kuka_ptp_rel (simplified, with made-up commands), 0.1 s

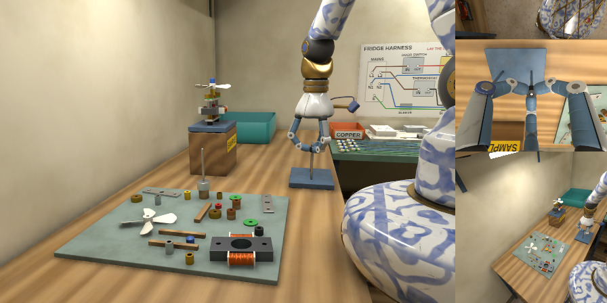R joints 39 20 -8 122 4 38 -119, 325 -270 89, 0 0 -100, 36 93 0, 10, tips 0 -13 131, 12 6 132, -11 7 131. Torso joints 490. Base. Camera 211 558 290, 37 -90 -24, -92 -38 -1

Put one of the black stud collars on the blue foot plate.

PTP_REL {A1 0.16, A2 0.97, A3 0.18, A4 0.22, A5 0.22, A6 -1.17, A7 -0.18}
GRIP(0.0)
